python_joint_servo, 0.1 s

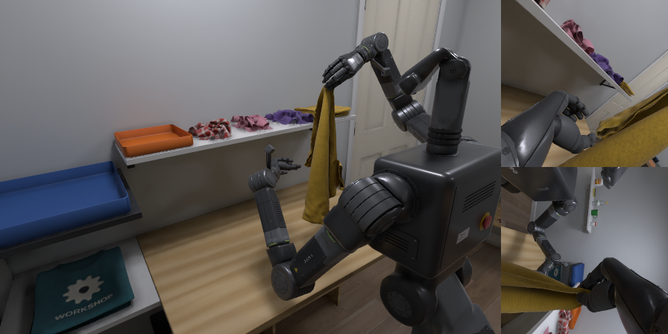R joints 103 30 -38 84 120 -88 -72, 414 -63 1401, 54 54 -65, -66 75 7, 0, tips 14 36 125, 20 49 125, 4 49 126, -13 47 122, -28 49 109. L joints 28 13 -5 114 69 -66 54, 479 44 1120, -8 -99 -14, -100 8 -1, 36, tips 15 -21 125, 21 -72 125, 4 -72 125, -12 -73 122, -28 -75 109. Torso joints 318. Base. Camera -305 694 1493, 81 -47 -35, -52 -85 -5
right.servo_j([1.804, 0.517, -0.669, 1.463, 2.092, -1.541, -1.253])
right.gripper.move(0.000)
right.move_thumb(0.014, 0.036, 0.125)
right.move_index(0.020, 0.049, 0.125)
right.move_middle(0.004, 0.049, 0.126)
right.move_ring(-0.013, 0.047, 0.122)
right.move_little(-0.028, 0.049, 0.109)
left.servo_j([0.485, 0.220, -0.084, 1.984, 1.197, -1.153, 0.944])
left.gripper.move(0.036)
left.move_thumb(0.015, -0.021, 0.125)
left.move_index(0.021, -0.072, 0.125)
left.move_middle(0.004, -0.072, 0.125)
left.move_ring(-0.012, -0.073, 0.122)
left.move_little(-0.028, -0.075, 0.109)
torso.move(0.318)
base.move(0.000, 0.000, 0.000)

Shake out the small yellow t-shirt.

right.servo_j([1.802, 0.518, -0.668, 1.466, 2.092, -1.540, -1.254])
right.move_thumb(0.017, 0.057, 0.117)
right.move_index(0.020, 0.037, 0.121)
right.move_middle(0.005, 0.043, 0.123)
right.move_ring(-0.013, 0.048, 0.122)
left.servo_j([0.486, 0.227, -0.112, 1.983, 1.186, -1.130, 0.970])
left.move_thumb(0.015, -0.021, 0.124)
left.move_little(-0.027, -0.075, 0.109)
torso.move(0.319)
